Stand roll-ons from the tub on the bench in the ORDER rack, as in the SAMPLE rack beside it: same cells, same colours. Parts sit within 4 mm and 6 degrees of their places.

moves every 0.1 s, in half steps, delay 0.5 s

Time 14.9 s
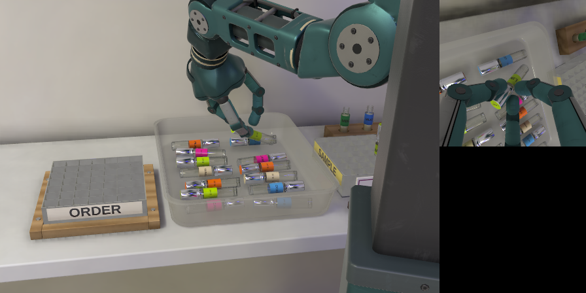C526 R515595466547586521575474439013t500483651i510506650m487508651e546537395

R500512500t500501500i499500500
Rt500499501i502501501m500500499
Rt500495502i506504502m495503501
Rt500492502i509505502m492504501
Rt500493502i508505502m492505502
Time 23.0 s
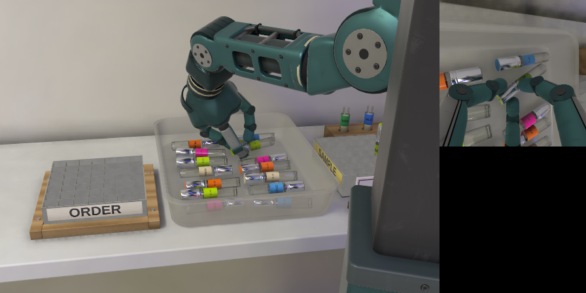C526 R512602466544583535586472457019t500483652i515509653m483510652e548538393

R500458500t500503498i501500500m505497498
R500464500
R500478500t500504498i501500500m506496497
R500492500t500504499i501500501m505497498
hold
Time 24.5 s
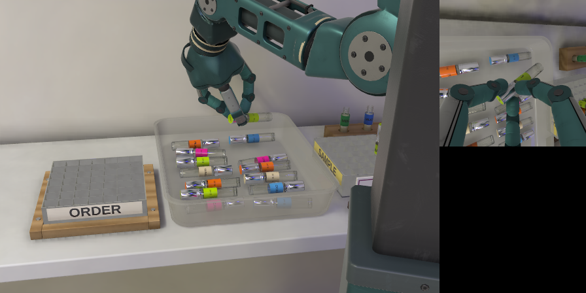C526 R509585465534589529589479459014t500484652i511506650m484509652e549538393

R440486473481502535500
R438488474481500535500
R437490474481500535500
R438492472479500535500
R440494471478500533500t500504498i499499499
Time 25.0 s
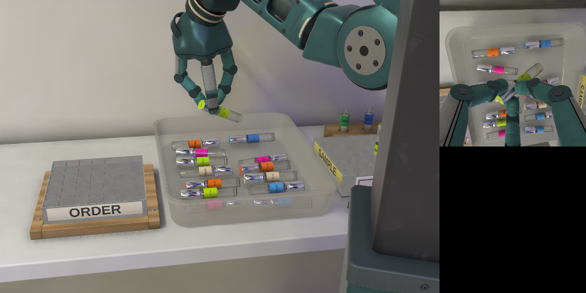C526 R495579458507599512592499460014t500484652i510506650m484509652e549538395

R440496473480500533500
R440496473481502535500
R445500474481502535500
R449502475481500535500
R454506478481500535500t500505498i499499500m507496497
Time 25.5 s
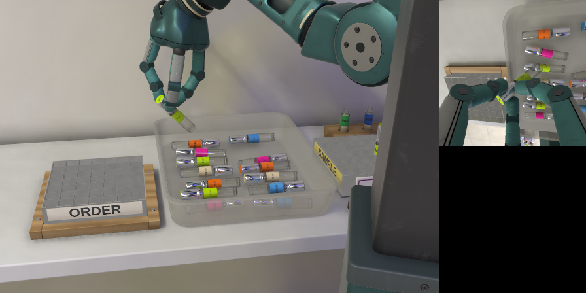C526 R480576452480598497589517458014t500484652i510506650m484509652e548537396

R458508483481500535500t500503498i500500501m505497497
R467512487482500530500
R476514490485500527500i501500500m505497498
R488516493488502522500m504497498
R495514497490502517500
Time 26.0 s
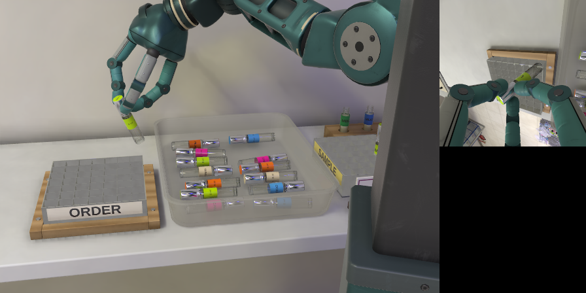C526 R465575445452586481581535453014t500484652i510506649m484509652e548537396

R498508499
hold
R500500500
hold
hold
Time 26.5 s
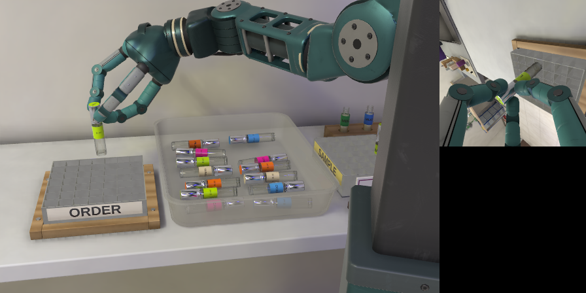C526 R456578441433568470571547447014t500483652i510506650m485509652e548537397

R499502496t500503499i501500500m504497498
R498502494m503498498
R498504494i501501501m503498499
R499504498
hold
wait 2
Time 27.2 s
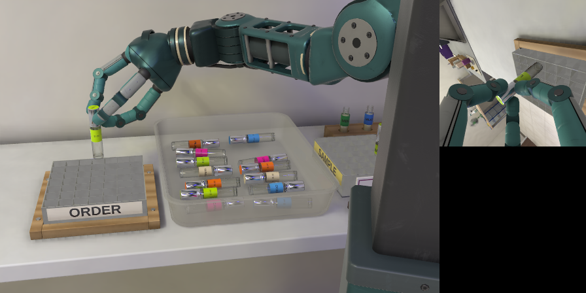C526 R456579441430564469569548445014t500483652i510506650m485509652e548537398

R498500501
R496500499
hold
hold
hold
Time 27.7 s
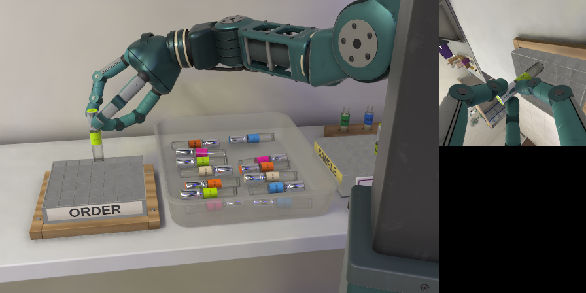C526 R456580440430564469569548445016t500484652i512507651m484509652e548537398

R502498501499498502500
R503498503497498503500
R501500504495498504500
hold
R501502502498498501500
hold
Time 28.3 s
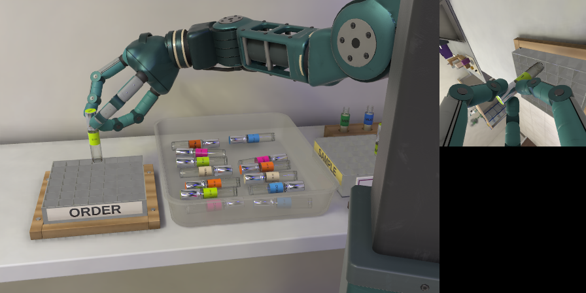C526 R455580440430564468569548445016t500484652i512507651m484509652e548536398

hold
hold
R501500498
hold
hold
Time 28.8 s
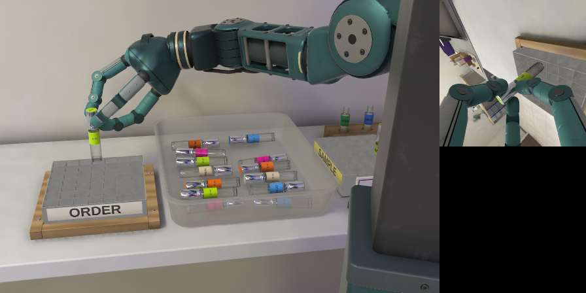C526 R455580441429562466569548445016t500484652i512507651m484509652e547536400

hold
R502502499
R502504499
R500506500
R501506502t500502500m504497498
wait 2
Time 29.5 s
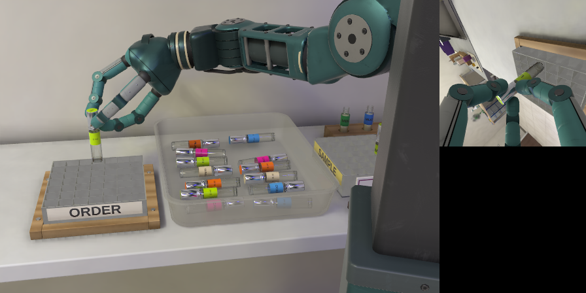C526 R456580440430562465569548445016t500484652i512507651m484509652e547536400

Rt500504498i499499499m505497497
Ri498499499m506496497
Rt500505497i497498498m507496496
R500498500t500503499i499500500m504497499
R500496500i501501501m502498499
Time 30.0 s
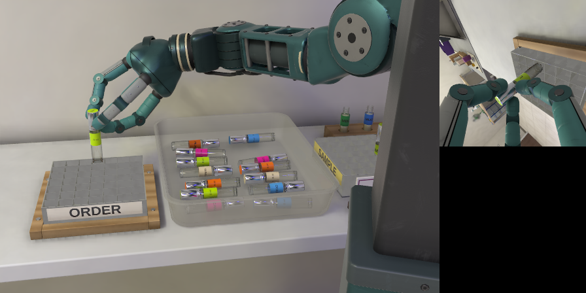C526 R456581441429562465569548445016t500483653i512507651m484509652e547536400

R500492500m503497499
R500492500m503498499
R499494498
R498498499m503497498
hold
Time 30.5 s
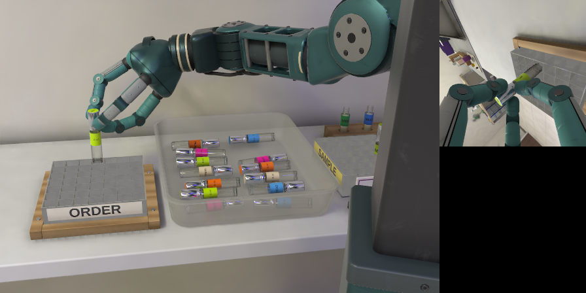C526 R456581441430562465569548445014t500483652i510506650m485509651e547536400

hold
hold
R501502502
hold
R501504502
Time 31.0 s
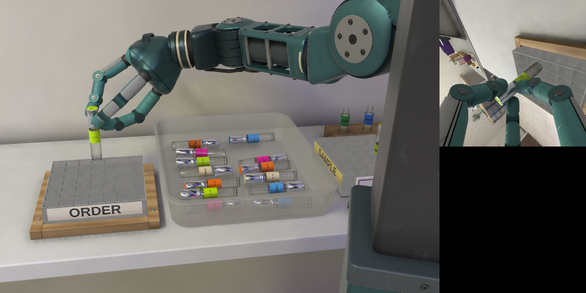C526 R456579440430562465569548445015t500483652i512507651m485509652e547536399

R501504502
R501504502
R500504500
R502504499
R502504499
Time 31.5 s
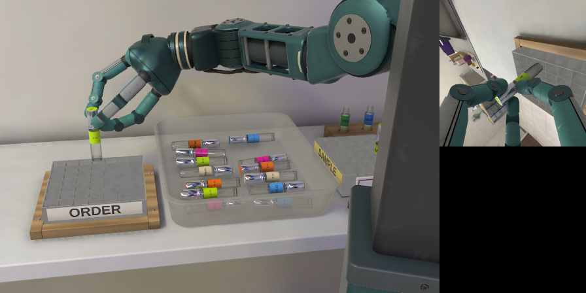C526 R456580441429562465569548445015t500483652i512507651m485509652e547536400

hold
hold
Rm503497499
Rm503497499
R500502500m503497499
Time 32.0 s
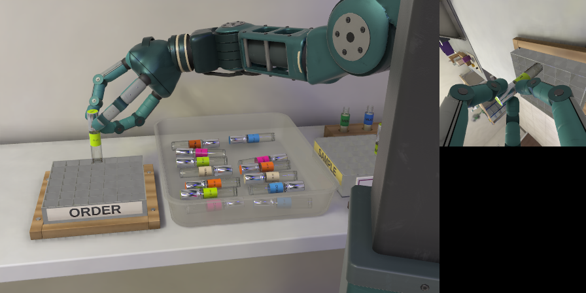C526 R456581441430562465569548445015t500483652i512507651m485509652e547536400

R500510500m503497499
R500520500m503497498
R500528500m503497498
R500532500m503497498
R500530500m503497499
R500524500t500502499m502498499
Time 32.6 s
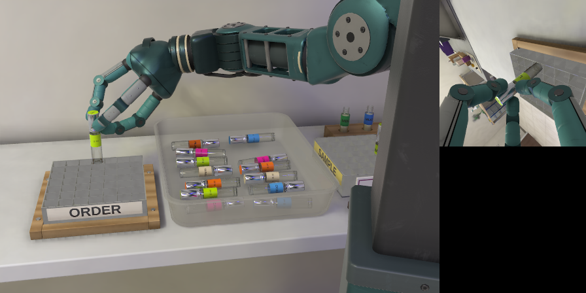C526 R456582441429562465569548445015t500483652i512507651m484509652e547535400

R500514500t500501500m501499500
Rt500499500m500500499
Rt500499500i501501500m499501500
Rt500498500i502501500m498501500
Rt500497500i503502500m498501500
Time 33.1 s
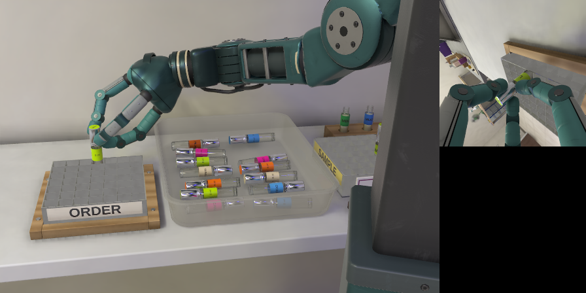C526 R456588441429562465569548445015t500483652i512507651m484509652e545534403

Rt500494500i507504501m495503500
Ri507504501m496502500
Ri506503501
hold
Rt500499500
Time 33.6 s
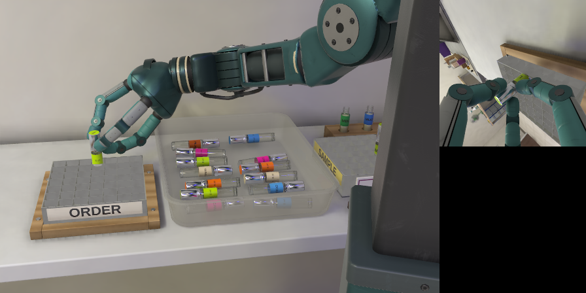C526 R456590441429562465569548445019t500481653i513507651m483510652e544534403

Ri501501500
hold
hold
R503492503
R508482506
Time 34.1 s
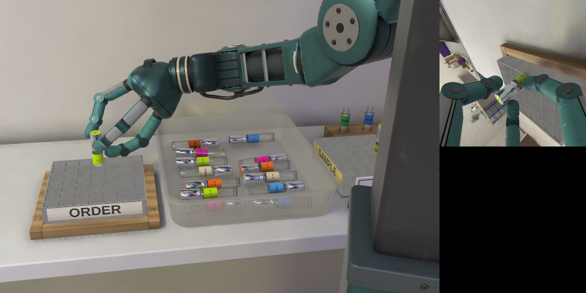C526 R456590441429562465569548445033t500475653i521512652m479512652e544534403

R518472512506502498500
R530468516511502495500t500503500i498499500m502499500
R548478530523502491500t500503499i498499499m503498499
R566494542530504489500t500510496i489494495m511494495
R581510552535506486500t500502500i498499500m502499500
R589516558537506485500t500505498i494496498m506496497
R592522559537504485500t500497502i504502503m497502503
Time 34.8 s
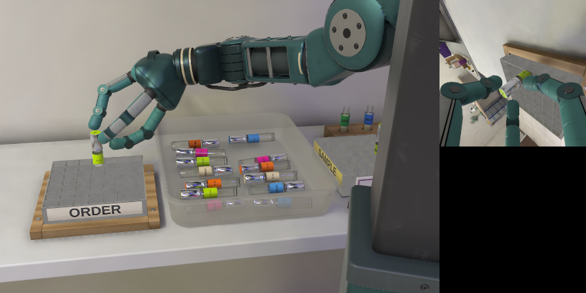C526 R459585443430564468569549447032t500476653i521512652m479512652e548536400

R589526558537504485500t500503499i497498499m503498499
R579528550535506486500t500508497i490494495m510494495
R566526542534506486500t500498501i502501501m497502501
R545524527528504488500
R525520516522504490500
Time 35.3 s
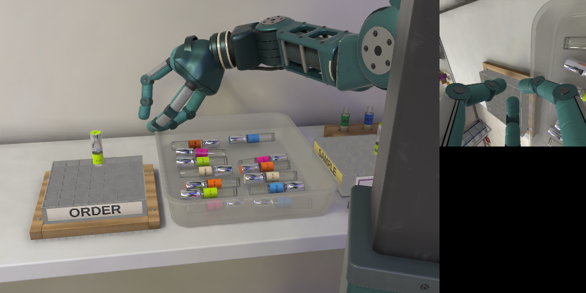C526 R479587457438578493573555459018t500482651i515508650m486508650e557539395

R510512505i504502502
R502504501
R501500502502500499500
hold
hold
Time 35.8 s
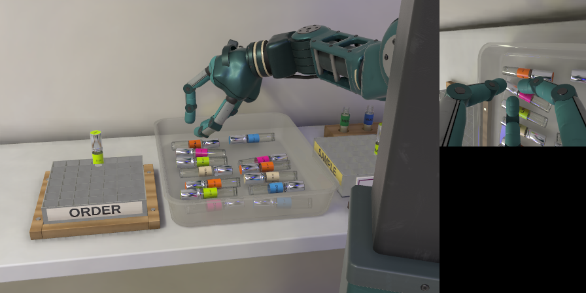C526 R495594467446583517578556471022t500480652i516509652m483510652e561540391

R497510511
R496522524
R503530524
R513532515498498501500
R518528503498492501500
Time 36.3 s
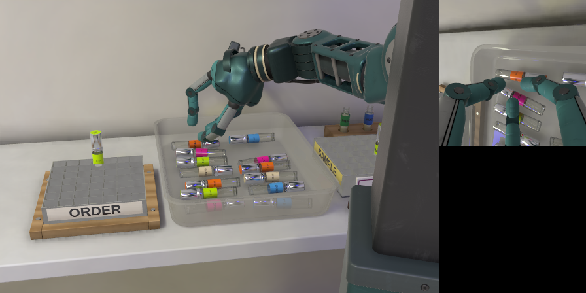C526 R495595467448583519578556472025t500480652i518510653m482510652e561540390

R516518498500484500500
R511514488500474500500
R506514484500466500500m495503503
R504516486499470498500m493504504
R501514489501478498500m492505504
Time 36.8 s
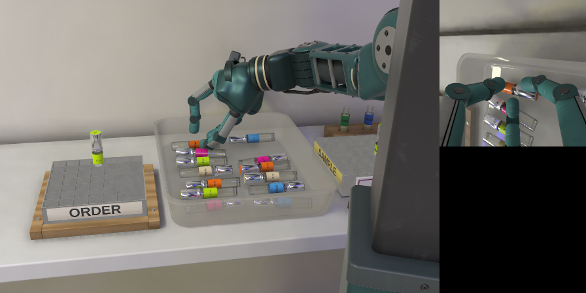C526 R496600471446583517578556473023t500480652i518510653m484509651e559538398

R500506494502488499500m497502501
Rm496502501
hold
Rt500502500i499499500m500500501
Rt500505500i496498500m503498501
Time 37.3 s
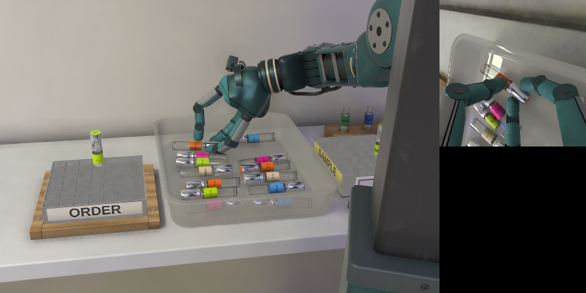C526 R498602469444583505582556492023t500480652i517510652m484509652e559535406

hold
Rt500505500i501501500m499501500
R499506498t500502499i497498498m503498498
Rt500504497i492495496m508496496
R499504498i493496497m507496497
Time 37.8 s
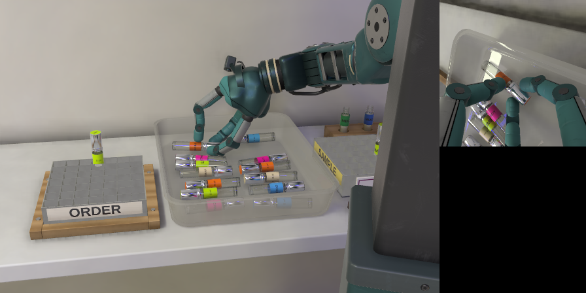C526 R498602468444582505582557494020t500482652i516509652m485509652e559535407

R499494498
R499480498i493496497
R500466500t500503499i492495496m508495496
R500458500t500503499i491495496m509495496
R502458499t500504499i490494495m510494495
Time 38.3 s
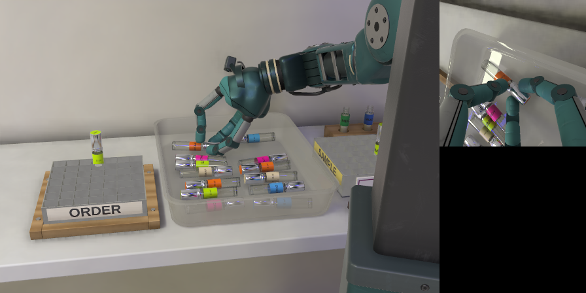C526 R498602468444582505582557494016t500484651i515509652m486508652e559535407

R502464499i489493494m511494494
R500478500t500503499i488493494m512493494
hold
hold
Rt500501499
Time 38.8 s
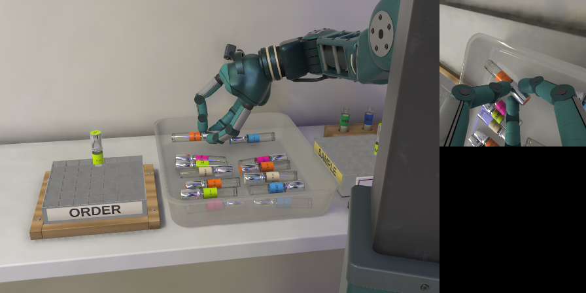C526 R498596468444583505583556494013t500489650i515509652m486508652e560536404

R500498500m512494493
R499490498506494498500m512494493
R497482497512486499500m512494493
R495480495518478497500i488494494m512494494
R492482494522472496500i488494494m512494494
R489486491526470495500i487494494m512495494
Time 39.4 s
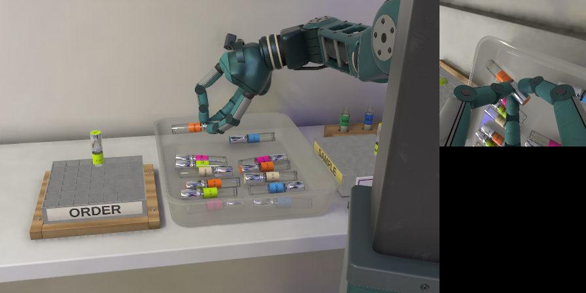C526 R498592468444583504583556494012t500490649i515508652m486508652e560537402

R487486489526470497500i487494494m513494494
R486488487526470497500i487494494m513494494
R484488486526468497500i487494493m513495493
R484490486526468495500i487495493m513495493
R484490486526470495500i487495493m513495493
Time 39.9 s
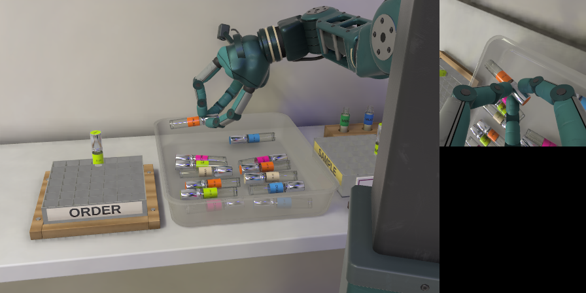C526 R497588467445583507583554515012t500490649i515508652m486508652e559537403

R483490484526470497500i487495494m513495494
R481490483524470497500i487495493m513495493
R481492483524470495500i487495493m513495493
R481492485526470495500i487495493m513495493
R481492483526468497500i487495493m513496493
